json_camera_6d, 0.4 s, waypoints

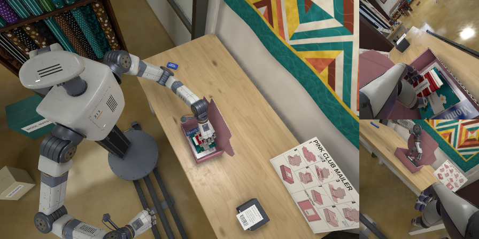R -156 459 964, 16 29 94, 76 -64 7, 16, tips 9 10 125, 20 40 114, 5 42 112, -11 44 112, -28 57 109. L 143 106 1194, 7 39 92, -37 -84 39, 51, tips 16 -13 124, 21 -79 125, 5 -78 125, -12 -78 122, -28 -75 109. Base. Camera 2021, -2 -40 -92
{"right": {"position": [-0.156, 0.459, 0.964], "rotation": [-0.628, -0.707, 0.325, 0.762, -0.643, 0.073], "gripper": 0.016, "thumb": [0.009, 0.010, 0.125], "index": [0.020, 0.040, 0.114], "middle": [0.005, 0.042, 0.112], "ring": [-0.011, 0.044, 0.112], "little": [-0.028, 0.057, 0.109]}, "left": {"position": [0.143, 0.106, 1.194], "rotation": [-0.926, 0.369, -0.082, -0.370, -0.844, 0.389], "gripper": 0.051, "thumb": [0.016, -0.013, 0.124], "index": [0.021, -0.079, 0.125], "middle": [0.005, -0.078, 0.125], "ring": [-0.012, -0.078, 0.122], "little": [-0.028, -0.075, 0.109]}, "base": [0.000, 0.000, 0.000]}

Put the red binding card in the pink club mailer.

{"right": {"position": [-0.155, 0.459, 0.965], "rotation": [-0.628, -0.707, 0.325, 0.762, -0.643, 0.073], "gripper": 0.016, "thumb": [0.009, 0.010, 0.125], "index": [0.020, 0.040, 0.113], "middle": [0.005, 0.042, 0.112], "ring": [-0.011, 0.044, 0.112], "little": [-0.028, 0.057, 0.109]}, "left": {"position": [0.145, 0.122, 1.231], "rotation": [-0.926, 0.369, -0.081, -0.371, -0.843, 0.390], "gripper": 0.036, "thumb": [0.017, -0.036, 0.120], "index": [0.021, -0.066, 0.123], "middle": [0.004, -0.071, 0.123], "ring": [-0.013, -0.074, 0.121], "little": [-0.028, -0.075, 0.109]}, "base": [0.000, 0.000, 0.000]}
